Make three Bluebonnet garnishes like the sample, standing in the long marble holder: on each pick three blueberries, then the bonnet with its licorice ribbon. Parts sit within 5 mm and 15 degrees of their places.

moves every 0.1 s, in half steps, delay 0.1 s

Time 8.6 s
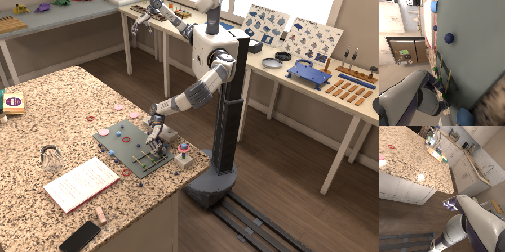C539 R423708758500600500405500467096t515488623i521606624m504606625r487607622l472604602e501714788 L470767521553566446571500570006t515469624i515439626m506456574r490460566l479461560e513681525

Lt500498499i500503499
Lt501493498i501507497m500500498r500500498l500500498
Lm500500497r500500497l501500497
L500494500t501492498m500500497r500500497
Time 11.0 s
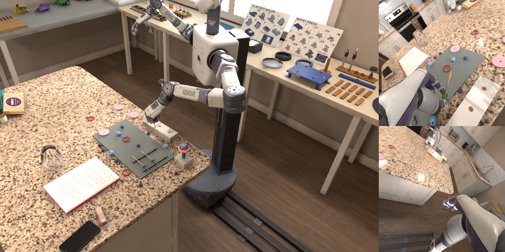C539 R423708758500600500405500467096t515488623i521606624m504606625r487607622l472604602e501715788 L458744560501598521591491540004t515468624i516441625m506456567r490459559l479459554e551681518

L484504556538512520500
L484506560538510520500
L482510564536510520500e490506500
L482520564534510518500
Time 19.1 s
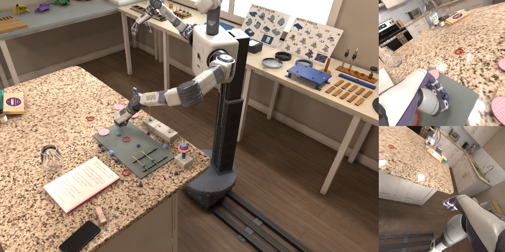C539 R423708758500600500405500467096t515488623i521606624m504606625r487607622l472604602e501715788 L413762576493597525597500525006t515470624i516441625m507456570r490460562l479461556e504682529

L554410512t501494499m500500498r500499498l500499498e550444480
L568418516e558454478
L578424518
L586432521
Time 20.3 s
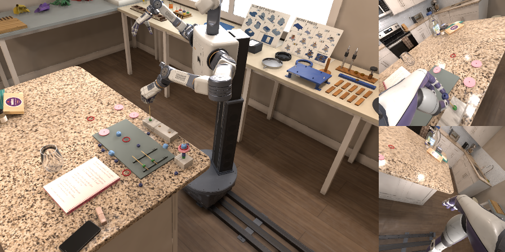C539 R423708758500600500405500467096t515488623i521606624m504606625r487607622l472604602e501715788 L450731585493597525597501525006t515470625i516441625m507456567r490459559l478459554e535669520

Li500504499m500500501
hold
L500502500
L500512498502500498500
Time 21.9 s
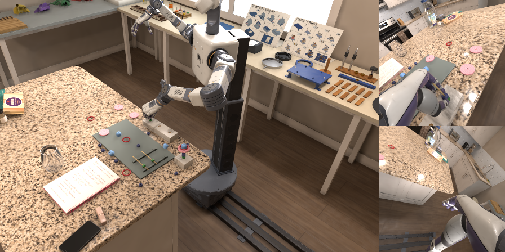C539 R423708758500600500405500467096t515488623i521606624m504606625r487607622l472604602e501715788 L451757585494596526597499525006t515470624i515440626m507456568r490459560l479459555e528680520

Lt500505500i499495500
L500500500t500505500i499493499m500500502r500500502l500500502
Lt500501500r500501504
Li500497500m500500502r500501504
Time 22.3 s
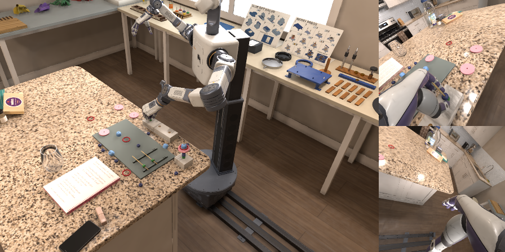C539 R423708758500600500405500467096t515488623i521606624m504606625r487607622l472604602e501715788 L450757585494596526597499525013t515474624i515435626m507456569r490459561l479460555e528680520

L500486500m499500502l500500502
L500464500m499500502r500500502
L500434500i500501500m500500502
L502410500m500500502l500501501
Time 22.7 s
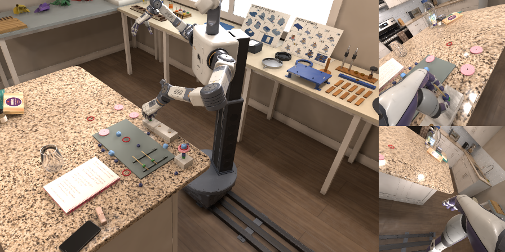C539 R423708758500600500405500467096t515488623i521606624m504606625r487607622l472604602e501715788 L450755585494596526597499525014t515474624i515432626m506456571r490460565l478460558e529679520

L502408500t500502501i500499500m500500502
L500422498500502500500m500500502
L500460484498506502500t500501500l501500501
L500502460496514506500e542506494
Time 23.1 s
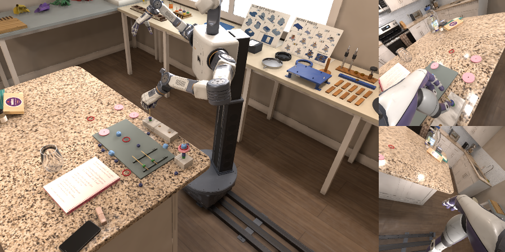C539 R423708758500600500405500467096t515488623i521606624m504606625r487607622l472604602e501715788 L451738585494596526597499525016t515475625i515431626m506456574r490460566l478460559e534673519

L502536442494522510500
L504554436492530514500e562544490
L504562438490534518500l500501500e560552492
L504566442490534518500e554546494
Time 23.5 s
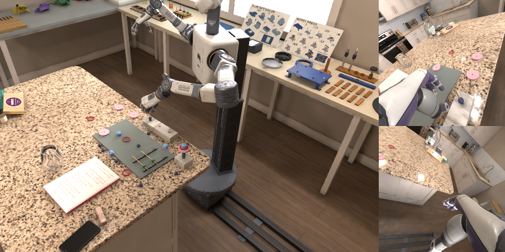C539 R423708758500600500405500467096t515488623i521606624m504606625r487607622l472604602e501715788 L451742576492597523599506512016t515475624i515431626m506456574r490460566l479460559e544677518

L502566448490532518500e536534498
L500570456490530516500
L498564468492524512500
L498552484496516508500
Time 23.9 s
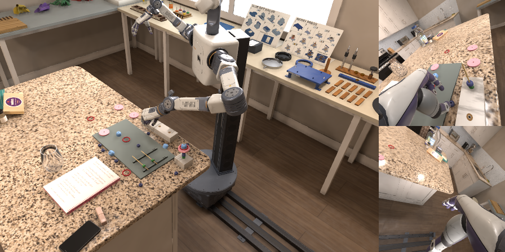C539 R423708758500600500405500467096t515488623i521606624m504606625r487607622l472604602e501715788 L451755565485597519598517489016t515475624i515431626m506456574r490460566l479461559e551684517

L498534494498510506500
L500516500
hold
hold
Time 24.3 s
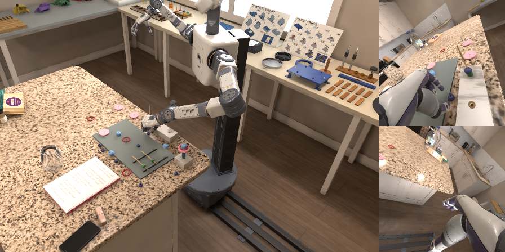C539 R423708758500600500405500467096t515488623i521606624m504606625r487607622l472604602e501715788 L451763563483597518596521481016t515475624i515431626m506456574r490460566l479461559e549685517

L500500500
L498500496500498498500
L492496478502492496500
L484490456504484492500
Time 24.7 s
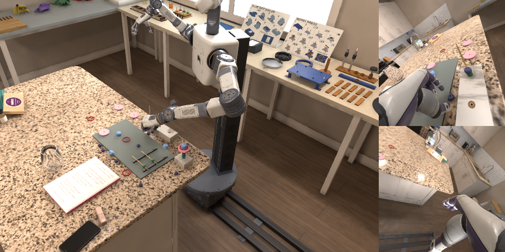C539 R423708758500600500405500467096t515488623i521606624m504606625r487607622l472604602e501715788 L451762563483597518596521481016t515475624i515431626m506456574r490460566l479461559e549685517

L478486438506476488500e506498498
L476486430508470486500e502500500
L476488428510466484500e498498500
L474488428510464484500e488492500
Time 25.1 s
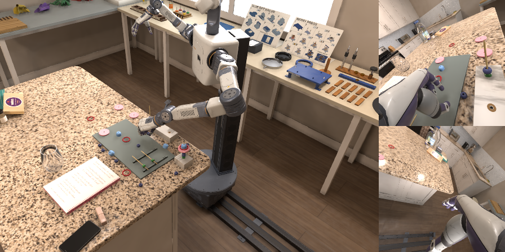C539 R423708758500600500405500467096t515488623i521606624m504606625r487607622l472604602e501715788 L448760553487597520599514496016t515475624i515431626m506456574r490460566l479461559e550685517

L474492432510466484500e482492500
L474496436508470486500e474490502
L478508454506478488500
L484516470502486492500
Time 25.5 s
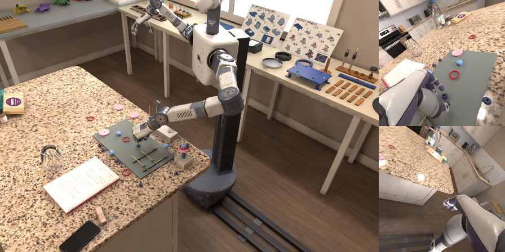C539 R423708758500600500405500467096t515488623i521606624m504606625r487607622l472604602e501715788 L443759539492597524598503519016t515475624i515431626m506456574r490460566l479461559e546683517

L492514488
hold
L500502500
hold
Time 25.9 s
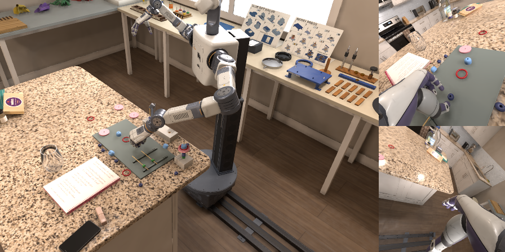C539 R423708758500600500405500467096t515488623i521606624m504606625r487607622l472604602e501715788 L441761536494597525597500525016t515475624i515431626m506456574r490460566l479461559e543683518

hold
L498514508
L496526516
L496532518
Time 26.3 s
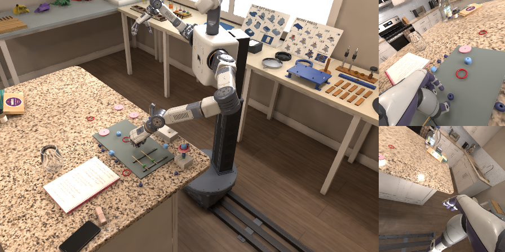C539 R423708758500600500405500467096t515488623i521606624m504606625r487607622l472604602e501715788 L441762536494597525597500525016t515475624i515431626m506456574r490460566l479461559e543683518

L496526512t500495500i500506500
L500518504
L500508502i500507500
Lt500496500i501507500
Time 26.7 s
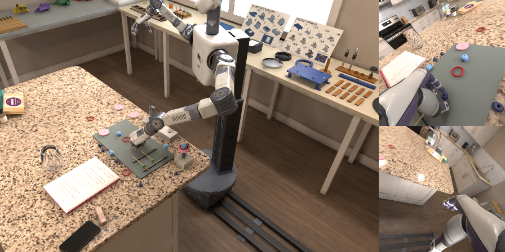C539 R423708758500600500405500467096t515488623i521606624m504606625r487607622l472604602e501715788 L440767538494597525597500524011t515471624i515435626m506456574r490460566l479461559e540684518

Li501507500
Lt500500499i500503499
Lt500496499i500506498m500500499r500500499l500500499
Lt501494498m500500497r500500497l500500498
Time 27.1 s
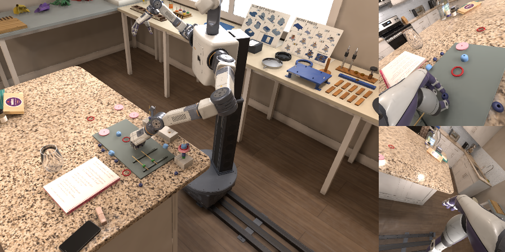C539 R423708758500600500405500467096t515488623i521606624m504606625r487607622l472604602e501715788 L440767539494597525597500524007t515470625i516440626m506456574r490460566l479461559e540684518

L500488500t501493498i501505498l501500497
L500468502i501505498m500500497r500500497
L502440512i501506498m500500497r500500497l501499497
L508416528m500500497
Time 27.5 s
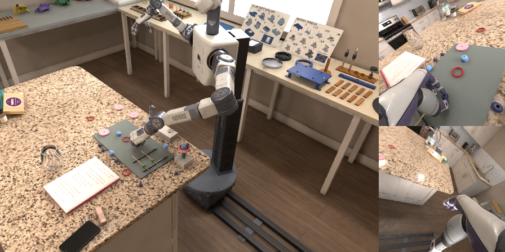C539 R423708758500600500405500467096t515488623i521606624m504606625r487607622l472604602e501715788 L440765539494597525597500525006t515470624i516440625m506456571r490460563l479461557e541684518

L514406552
L518408572m500500497r500499498l500499499
L519420588e512478500
L521430596e498476502
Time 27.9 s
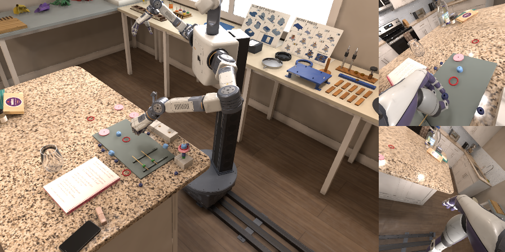C539 R423708758500600500405500467096t515488623i521606624m504606625r487607622l472604602e501715788 L442748547493597525597500525006t515470624i516441625m507456568r490460560l479460554e546681517

L523440602e488476502
L523446606e478478502
L523456606e466476504
L521466600e458474506
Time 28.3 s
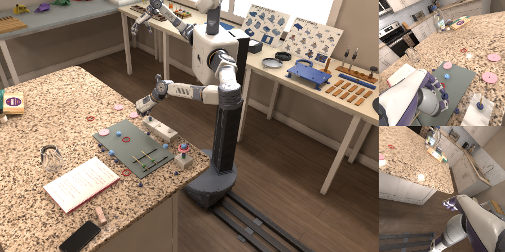C539 R423708758500600500405500467096t515488623i521606624m504606625r487607622l472604602e501715788 L447736567493597525597500525006t515470624i516441625m507456566r490459559l479459554e544676518

L517480584
L514492560
L508500536
L504502516502500500500
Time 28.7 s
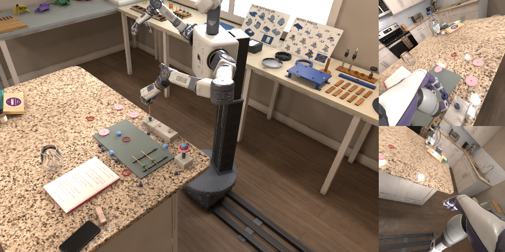C539 R423708758500600500405500467096t515488623i521606624m504606625r487607622l472604602e501715788 L450731583494597525597500525006t515470624i516441625m507456566r490459559l479459554e536672519

hold
hold
hold
L500512498502500500500
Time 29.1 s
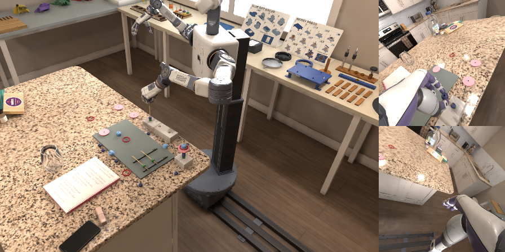C539 R423708758500600500405500467096t515488623i521606624m504606625r487607622l472604602e501715788 L451731585493597525597500525006t515470624i516441625m507456566r490459559l479459554e535672519

L500524496504500502500
L500532496
L500534498
L500542500
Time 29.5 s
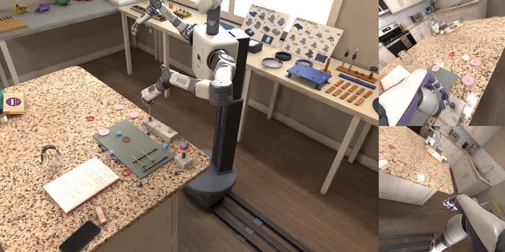C539 R423708758500600500405500467096t515488623i521606624m504606625r487607622l472604602e501715788 L451735585493596527597500525006t515470624i516441625m507456566r490459559l479459554e536674519

L500554500
L500564500
L500566500e482522502
L500556500
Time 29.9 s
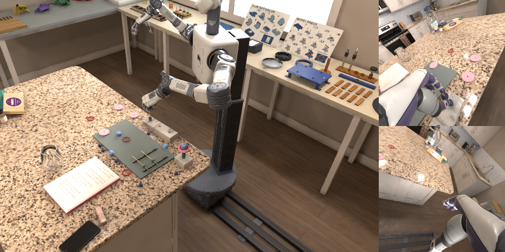C539 R423708758500600500405500467096t515488623i521606624m504606625r487607622l472604602e501715788 L451744585493596527597500525006t515470624i516441625m507456566r490459559l479459554e534679519

L500540500t501496499i501504499
L500524500t500499500i500501500
L500510500t500501500i500499500
Lt500503500i499497500
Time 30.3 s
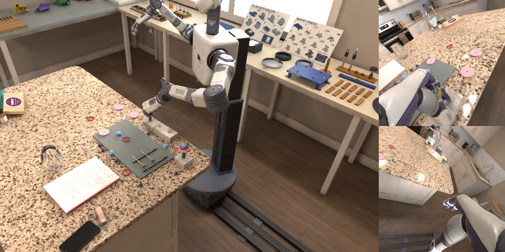C539 R423708758500600500405500467096t515488623i521606624m504606625r487607622l472604602e501715788 L451753585493596527597500525007t515470624i516440626m507456566r490459559l479459554e532682519

L500500500t500504500i499496500
hold
Lt500501500i500496500m500500502r500500502l500500502
Lm500499504r500501504l500501504
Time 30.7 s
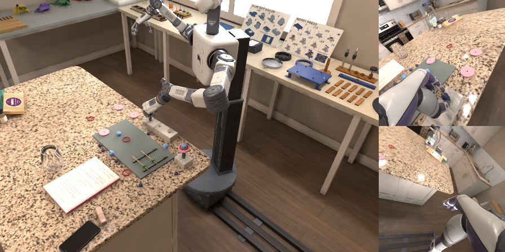C539 R423708758500600500405500467096t515488623i521606624m504606625r487607622l472604602e501715788 L451753585493596527597500525012t515474624i515436626m507456566r490459559l479459554e531682519

L500488500r500501504l500501504
L500464500i500499500m500500502r500500504l500501503
L500438500m499500502r500500502
L500418500r500500502l500500501
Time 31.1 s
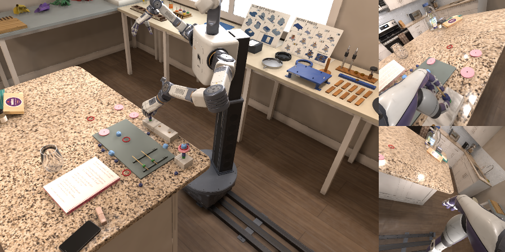C539 R423708758500600500405500467096t515488623i521606624m504606625r487607622l472604602e501715788 L450751585493596527597500525014t515474624i515433626m507455570r491460564l479461558e532681519

L504420498t500501501i500498500m500500502
L510438492m500500502
L526464478500498500500t500501500
L548488458500494500500
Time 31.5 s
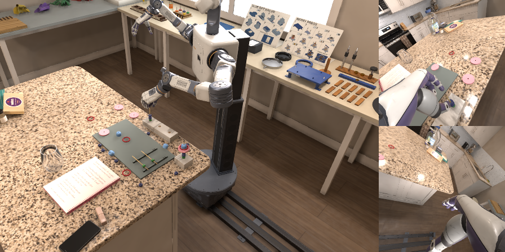C539 R423708758500600500405500467096t515488623i521606624m504606625r487607622l472604602e501715788 L451736585492596527597501525016t515475625i515432626m506456572r491460566l478461559e537676519

L568506440500492500500m500501501
L580518431500490498500
L586524427500490498500
L586530429498488498500
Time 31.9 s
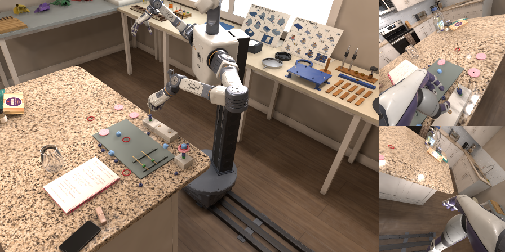C539 R423708758500600500405500467096t515488623i521606624m504606625r487607622l472604602e501715788 L463736575491596526596501529016t515475624i515431626m506456574r491460566l478461559e556681518

L584532431498488500500e644562547
L582536431498488500500
L582536431500488500500
L582540431500486498500
